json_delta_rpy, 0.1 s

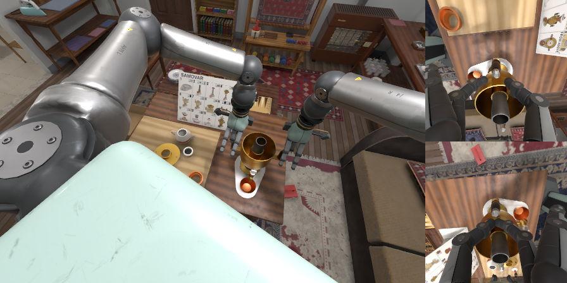R 574 -14 273, -1 1 -100, -94 -33 1, 0, tips 0 -10 144, 23 95 136, 0 4 146, -23 91 138. L 500 190 270, 0 0 -100, 99 16 0, 29, tips 0 24 145, 23 -99 133, 0 -23 146, -23 -98 133. Base. Head 35 58. Camera 109 37 873, 43 30 -85, 57 -82 0

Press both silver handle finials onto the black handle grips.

{"right": {"thumb": {"thumb_x": 0.0, "thumb_y": -1.0, "thumb_z": -0.1}}, "left": {"index": {"index_x": 0.0, "index_y": -0.9, "index_z": -0.8}, "ring": {"ring_x": 0.0, "ring_y": 0.9, "ring_z": 0.9}}}
